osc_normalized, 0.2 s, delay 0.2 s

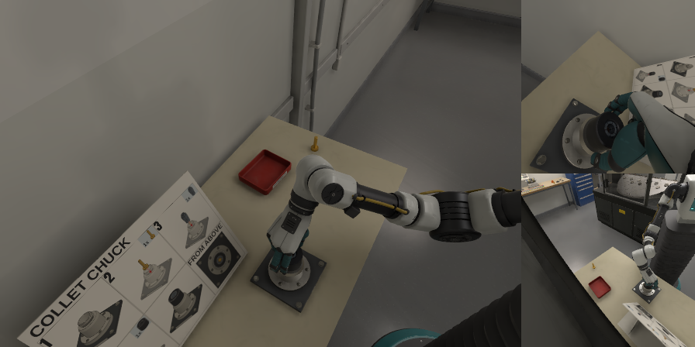R 546 -270 100, -1 0 -100, 62 79 -1, 67, tips 15 6 124, 24 87 125, 6 88 125, -10 41 61, -22 40 55. Base. Camera 606 73 815, 1 -65 -76, -100 3 -3

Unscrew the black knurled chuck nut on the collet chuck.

[0.002, 0.002, 0.001, 0.008, -0.001, -0.642, -0.39, 0.000, 0.000, 0.000, 0.000, 0.000, 0.000, 0.000, 0.000, 0.000, 0.000, 0.000, 0.006, -0.001, -0.002, 0.007, 0.000, 0.000, 0.000]
